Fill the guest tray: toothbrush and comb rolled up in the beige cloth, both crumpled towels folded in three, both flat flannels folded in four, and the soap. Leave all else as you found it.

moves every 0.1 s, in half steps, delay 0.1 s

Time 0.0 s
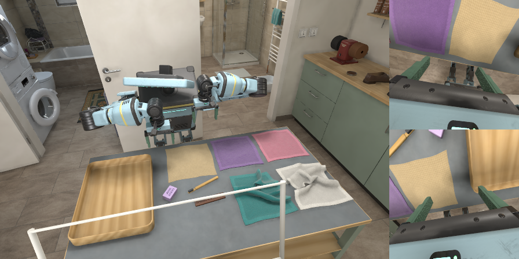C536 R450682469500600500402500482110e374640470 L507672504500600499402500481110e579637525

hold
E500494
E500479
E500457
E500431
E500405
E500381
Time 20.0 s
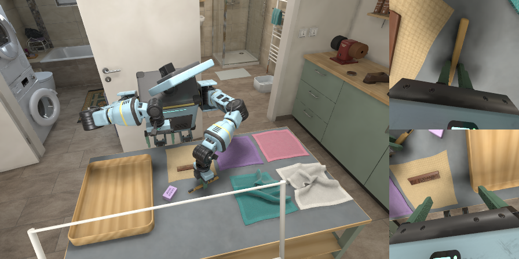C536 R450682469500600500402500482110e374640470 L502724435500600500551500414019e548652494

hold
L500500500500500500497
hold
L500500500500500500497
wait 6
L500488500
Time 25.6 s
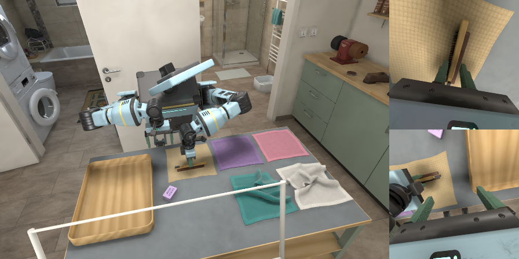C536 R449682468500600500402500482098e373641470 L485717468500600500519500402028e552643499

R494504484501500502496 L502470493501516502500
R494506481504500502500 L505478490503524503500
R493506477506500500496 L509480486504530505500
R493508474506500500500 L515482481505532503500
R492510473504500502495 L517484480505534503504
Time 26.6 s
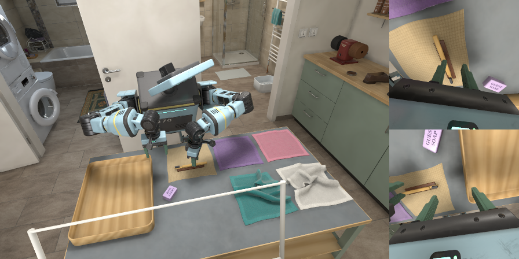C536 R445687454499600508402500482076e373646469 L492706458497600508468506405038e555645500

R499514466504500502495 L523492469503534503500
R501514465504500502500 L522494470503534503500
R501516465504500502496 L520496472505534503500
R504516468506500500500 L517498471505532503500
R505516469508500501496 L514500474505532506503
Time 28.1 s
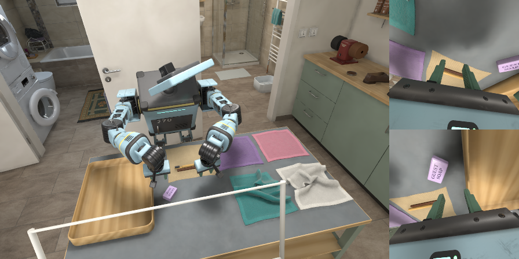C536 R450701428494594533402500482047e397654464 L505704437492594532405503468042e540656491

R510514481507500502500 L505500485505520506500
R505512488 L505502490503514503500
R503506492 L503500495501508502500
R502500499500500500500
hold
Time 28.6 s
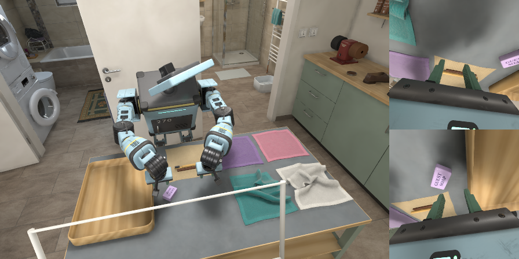C536 R452704424493593537402500482047e409658465 L506704434493593537402500482044e531658488

R500500500
hold
B499501500
B493505500
B481513500
B470521500
B464525501
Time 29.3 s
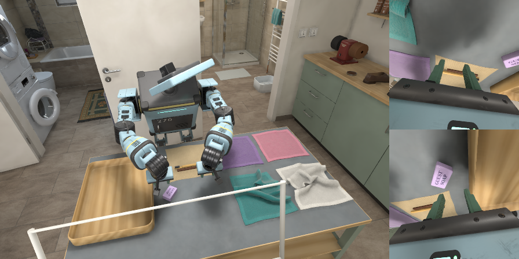C536 R452704426493593537402500482047e410658469 L506704436493593537402500482044e532658492

B465524501
B472519500
L496502495 B485510500
hold
hold
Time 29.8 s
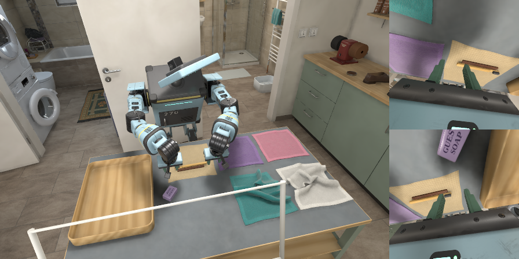C536 R462703447493593536402500482047e418658486 L516703457493593537402500482044e540658509

hold
hold
hold
hold
hold
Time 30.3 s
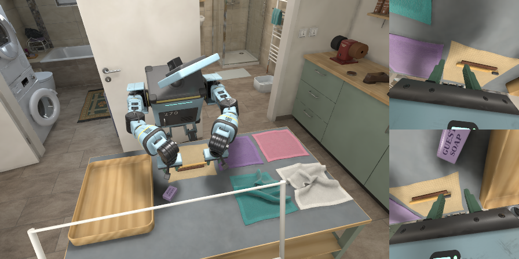C536 R461704445493593537402500482047e418658486 L515704456493593537402500482044e540658509

E497500
E479501
E448502
E415504
E392505
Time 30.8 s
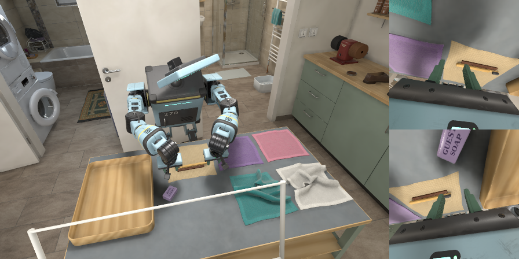C536 R461704445493593537402500482047e418658486 L515704456493593537402500482044e540658509

E386506
E401505
E432504
hold
hold
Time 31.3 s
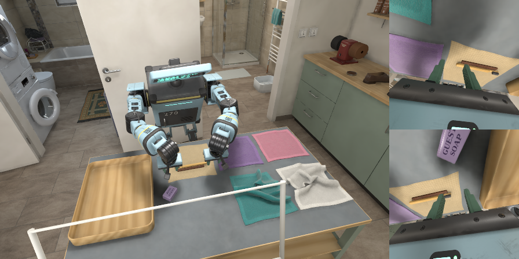C536 R461704445493593537402500482047e418658486 L515704455493593537402500482044e540658509

hold
hold
hold
hold
R499510504500500500496 L498510502
R498520508498500500492 L497520504498500500494
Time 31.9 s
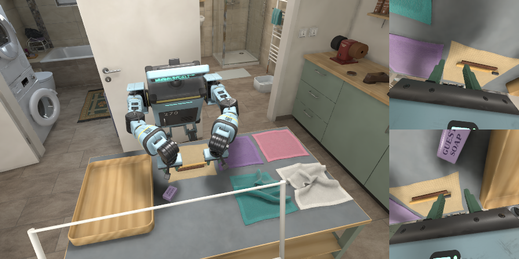C536 R461704445493593537402500482047e418658486 L515704455493593537402500482044e540658509

R498532510 L497532504
R498540512496500499495 L495540505496500499496
R498544512 L495544505496500499500
R497540507496500499500 L497540504496500499500
R499536504 L498536502
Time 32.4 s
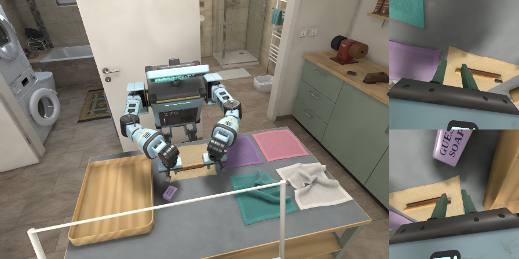C536 R461713448493594534402500482034e411662484 L514714457494594534402500482034e545662510

R500534502 L500532502
R500530502 L502528500
R500524502 L502524500
R500516500 L500516500
R500508500 L498510502
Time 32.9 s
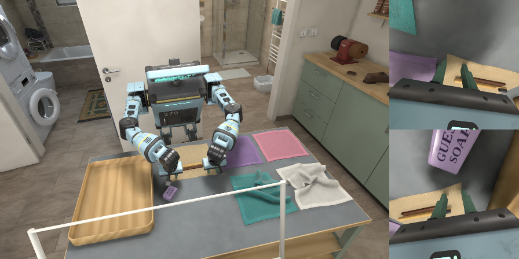C536 R460721449493594533402500482034e409666484 L514721457494594534402500482034e546667510

R500504500
hold
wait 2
L502502500
R500502500 L500504500
R500506500 L500506500
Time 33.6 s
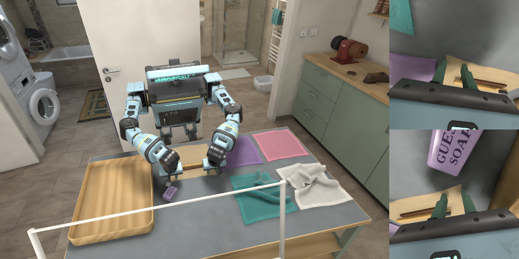C536 R460722449493594533402500482034e409667484 L514722457494594534402500482034e546667510

R500508500 L500506500
R500508500 L500508500
R500508500
R500508500500500500496 L498508500500500500496
R502508500
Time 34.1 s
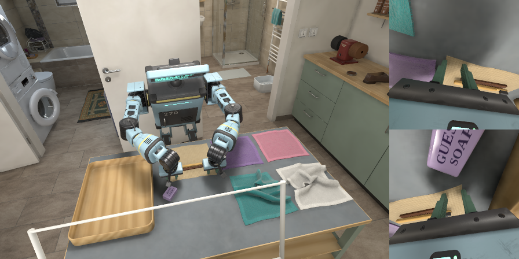C536 R461723449494594533402500482034e409667484 L514723457494594534402500482034e546668510

R502508500502500500496 L496508499500500500496
R504506501
R504506501500500500495 L496506499500500500495
R504508501 L494508499
R504508501500500502496 L494506499500500500496
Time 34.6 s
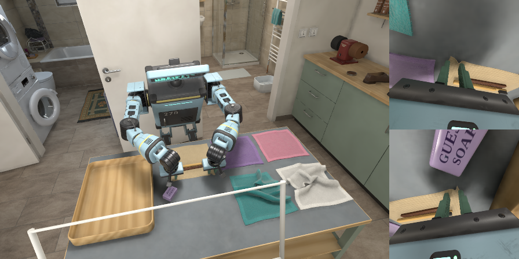C536 R461723449494594533402500482021e410667484 L513723457494594533402500482021e546668510

R506508501 L494506497
R504508501502500500496 L494508497502500500495
R504506501 L494508499
R504508501500500500493 L494508499500500500493
R508508502500500500493 L492506498500500500494
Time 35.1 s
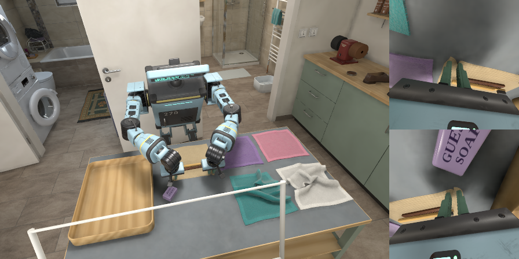C536 R462723449494594534402500482014e411667484 L512723457494594534402500481013e545668509

R504508501 L496508499500500498495
R502508500500500500495
L498508500500500500500
hold
L500506500
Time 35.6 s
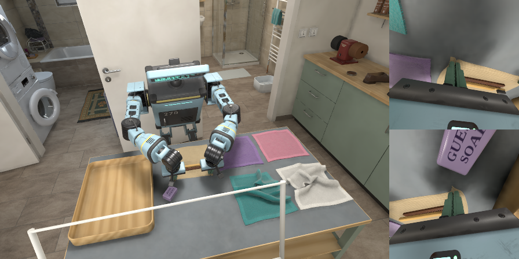C536 R464723449495594533402501482002e411667484 L511723456494594533402500482001e544668509

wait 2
R498504500 L502504500
R498500500500500502500 L502500500498500500500
R498492500498498502500 L500494500496500499500
R498486502496498501500 L500488502494500499500
R498482502490500500500 L501484504491500496500
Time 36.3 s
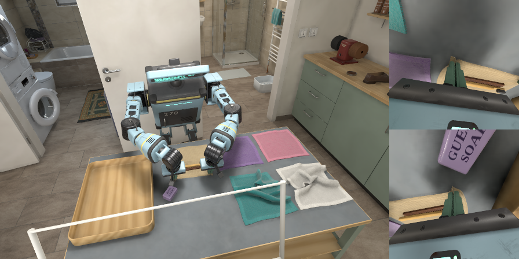C536 R464722449494595532402500481002e411667484 L511722456494595532402500482001e545667509

R498482502486500499500 L501484504487500495500
R497484504482500497500 L499482504482500497500
R497484506480500496500 L501484506480500496500
R497484507480500496500 L500486510480500496500
R498486510480500496500 L500486510480500496500
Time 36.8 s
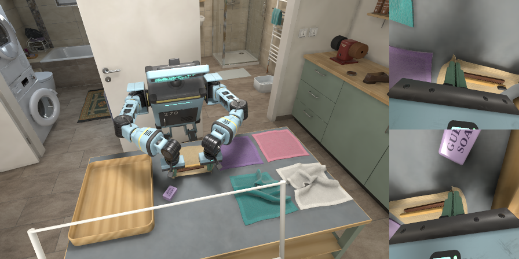C536 R464717450496598517402499481002e403662484 L510718458497598517402500482001e554663512

R496488509480500496500 L500486510480500496500
R496488509482500497500 L498488512482500497500
R496492509486500497500 L498490510486500497500e524482515
R498494508490500498500 L501494506490500498500
L501496504
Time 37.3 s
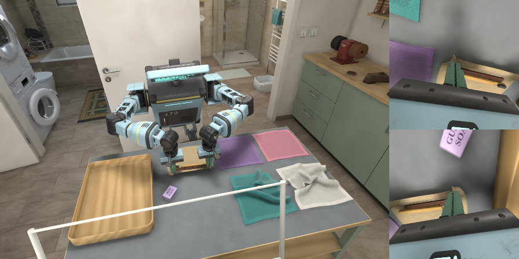C536 R463714453499600502402499481002e394658485 L510714461500600501402500482001e562659516

hold
hold
hold
R497498504496500499500 L500500502496498499500
R497498506492500498500 L499498506492498498500
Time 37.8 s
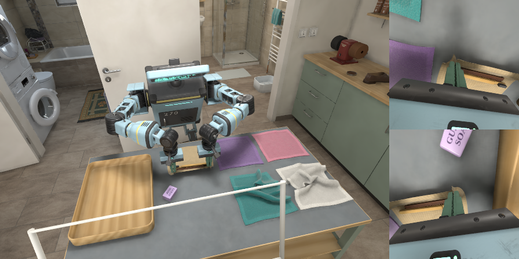C536 R463714453500600500402500481002e393658485 L510714461500600500402500482001e563658517

R498496510488500498500 L498496508488500498500
R498496512484500497500 L498496510484500497500
R497494514480500496500 L497496514480500496500
R497494514478500496500 L495496515478500496500
R497496516478500496500 L495496515478500496500
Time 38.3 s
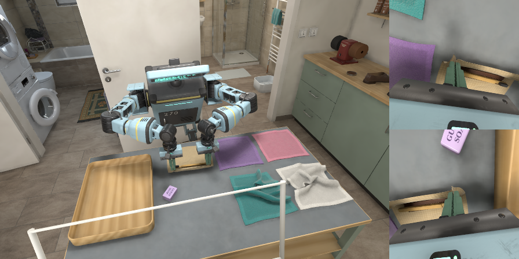C536 R462713456502599488402500481002e388656486 L509713463502599488402500482001e567656519

R497498516480500496500e480486506 L497496516480500496500
R499498514480500496500e482484507 L497498516480500496500
R497498514478500496500 L497498514478500496500e512490510
R497500516479500494500 L497500516478500496500e510488510
R497498516478500496500 L497500516478500496500
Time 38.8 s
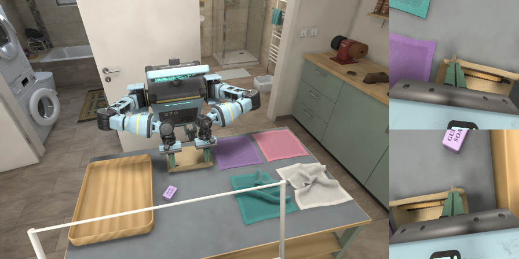C536 R462712460506594466402500481002e383652488 L508712468507594466402500482001e572654523

R497504518480500496500 L497504516480500496500
R497504516480500496500 L497504516480500496500
R497508516478500496500 L497508516478500496500
R497508516478500496500 L497508516478500496500
R497508516480500496500 L497508516480500496500
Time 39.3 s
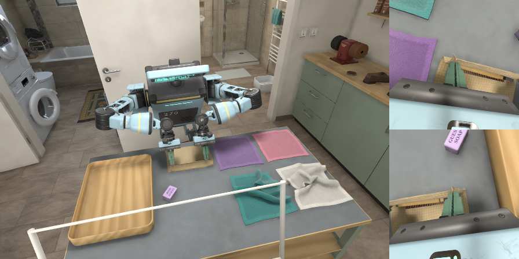C536 R461714465510585448402500482002e380652488 L507714472510585448402500482001e574653524

R497510516480500496500 L497510516480500496500
R497514514480500496500 L497512514480498496500e497504495
R497516514482500499500e509510494 L497514514482500497500
R497516514484500499500 L498516512484500497500
R498514510486500497500 L498514510486500497500
